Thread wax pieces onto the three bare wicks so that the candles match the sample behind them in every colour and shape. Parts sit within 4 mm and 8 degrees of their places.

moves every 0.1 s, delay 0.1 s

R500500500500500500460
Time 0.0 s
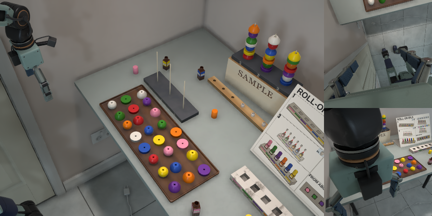C548 R395708462500600501560501420138e365595391

R505503501500500500460
R513507502500500500460
R526514503501501499460
R538521504502502497460
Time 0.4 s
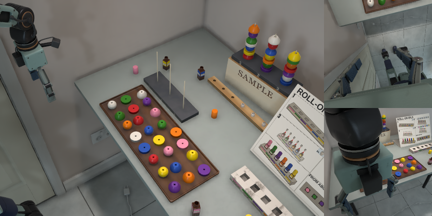C548 R399710463500600501560501420112e366596393

R545525506503503494460
R547526507504504492460
R547525506506506490500
R547525506507507488500
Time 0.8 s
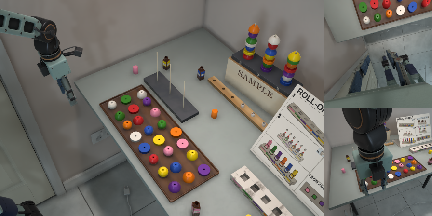C548 R418721465509599505555499417054e375599400

R547525506507507486500
R548526506507507486500
R547525506507507486500
R548525507507507487500
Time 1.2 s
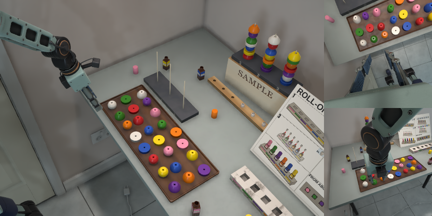C548 R440732468528595513545498411050e381604408

R546524507507506489500
R546524506505505490500
R542521506504503492500
R535518505503502495500
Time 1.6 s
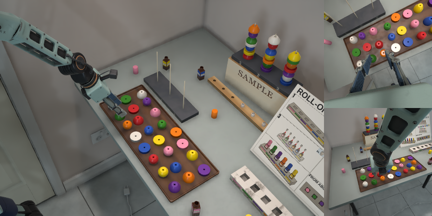C548 R460744470543589517537499407051e385613422

R527513503
R520510503
R514507503
R508505502500500499500
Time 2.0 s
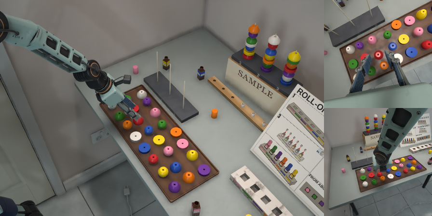C548 R471749472546587518536500407051e392621427

R505502500
hold
R501500500
hold
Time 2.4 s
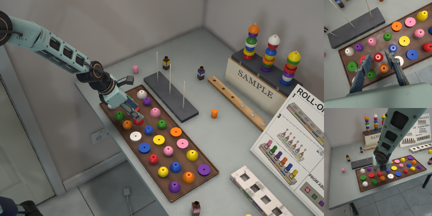C548 R473750472547587518536500407051e394623428

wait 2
R500501500
R502504502
R504509505
R503515504
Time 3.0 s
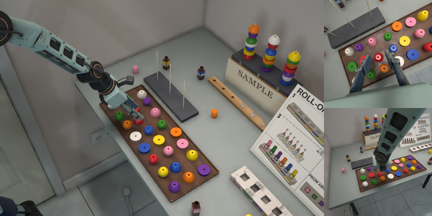C548 R473751473547587518536500407051e394623429

R502519503
R501519501
R500516500
R500511500
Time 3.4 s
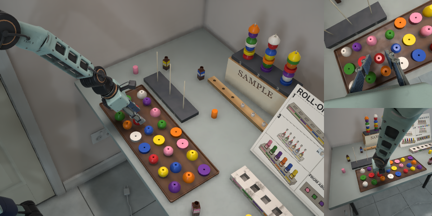C548 R474758474546587518536500407051e396629433

R500506501
hold
hold
hold
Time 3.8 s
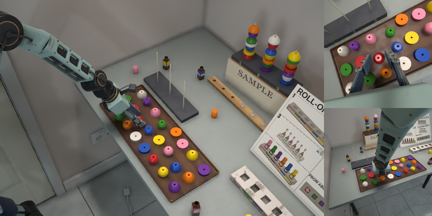C548 R474762474547587518536500407051e396632435

R500500500500500500486
hold
hold
hold
hold
